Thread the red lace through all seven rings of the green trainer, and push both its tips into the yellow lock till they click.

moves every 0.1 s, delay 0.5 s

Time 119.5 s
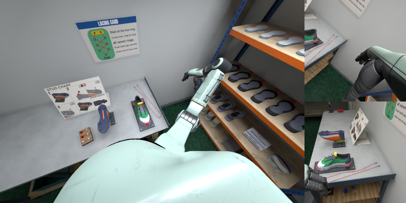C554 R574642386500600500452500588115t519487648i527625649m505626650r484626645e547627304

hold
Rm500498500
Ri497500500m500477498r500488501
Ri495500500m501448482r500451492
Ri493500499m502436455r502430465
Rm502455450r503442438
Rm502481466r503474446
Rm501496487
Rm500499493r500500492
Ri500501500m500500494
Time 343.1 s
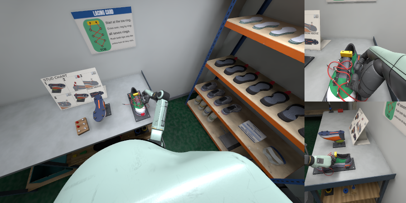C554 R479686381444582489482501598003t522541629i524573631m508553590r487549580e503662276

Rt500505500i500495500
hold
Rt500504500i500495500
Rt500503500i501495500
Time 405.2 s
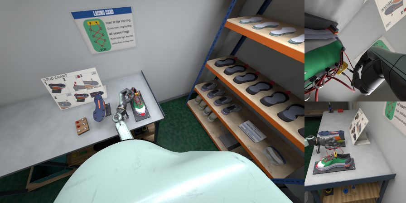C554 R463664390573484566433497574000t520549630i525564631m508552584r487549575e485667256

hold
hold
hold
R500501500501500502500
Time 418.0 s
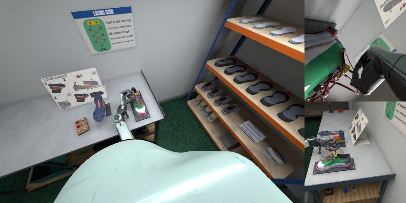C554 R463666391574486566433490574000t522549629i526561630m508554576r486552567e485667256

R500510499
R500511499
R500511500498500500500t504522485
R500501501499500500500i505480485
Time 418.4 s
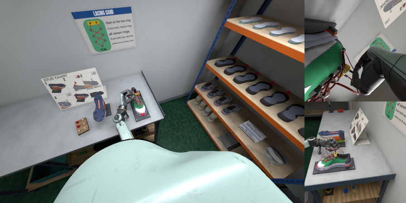C554 R463667391574485565433490574000t522549629i525561630m508554576r486552567e484667257

hold
hold
hold
hold
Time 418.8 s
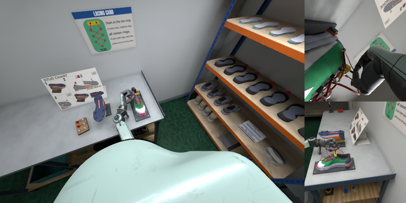C554 R463667391574485565433489574000t521549629i525562631m508554576r486552567e484667258

R500501500
R500501499499500500500t504519487i504483487m500500501r500500501
Rt502505494i501497495m500500502r500498505
Rt501489499i498513499m500500507r500497508
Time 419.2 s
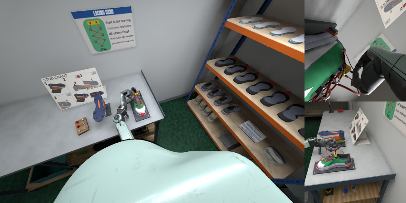C554 R463667391574486565433490574000t521549630i525561631m508554576r486552567e484667257

Rt501483500i498519500m500499508r500499507
Rt501481501i497520502r500499507
Rt500490501i499509501m500500503r500499505
Rt500497500m500500506
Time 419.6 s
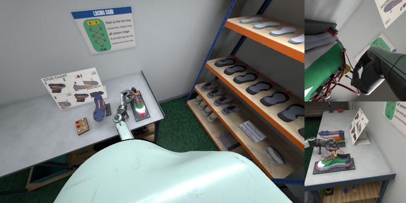C554 R463667391574486566433490574000t522549630i525562631m508554576r486551568e485667256

Ri500499500
Rt500501499
hold
hold
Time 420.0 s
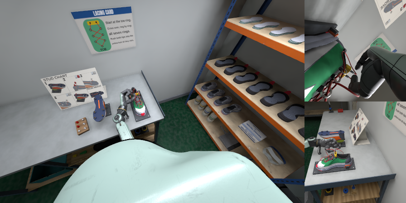C554 R463667391574486566433491574016t522532629i523581630m508553584r486549578e485667256

hold
R497500497
R491500492
R487496488
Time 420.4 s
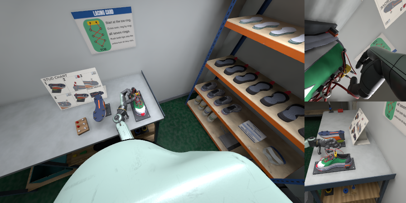C554 R463667391574486566433490574017t522531628i523581630m508553590r486548579e485667256

R485487487
R486476486
R486465484
R487460482
R488458481
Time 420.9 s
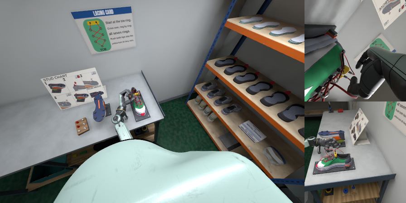C554 R460666387574486566433490574017t522531628i523581630m508553590r486548579e484667255

R488459481
R488462482
R490468486
R494476490
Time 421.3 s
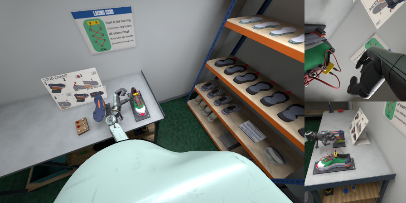C554 R453652380574486566433491574017t522531628i523581630m508553590r486548579e484668253

R497486494
R499494497
hold
hold
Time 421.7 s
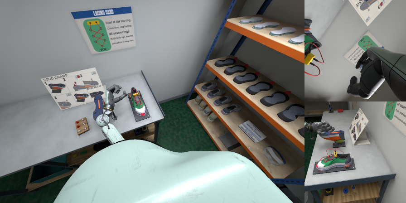C554 R448636373574487566433491573017t522531628i523581630m508553590r486548579e482668252

hold
hold
hold
hold
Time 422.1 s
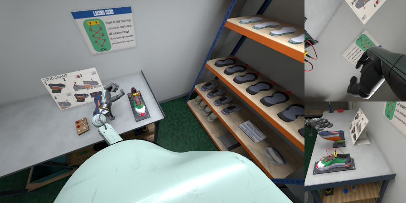C554 R448632371574486566433491574017t522531628i523581630m508553590r486548579e482667253

hold
hold
hold
hold
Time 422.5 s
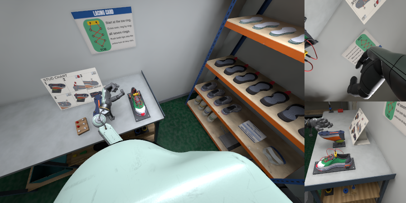C554 R448632371574486566433491574017t522531628i523581630m508553590r486548579e482667253

hold
hold
hold
hold
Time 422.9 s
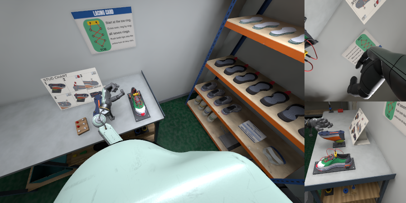C554 R448632371574486566433491574017t522531628i523581630m508553590r486548579e482667253

done
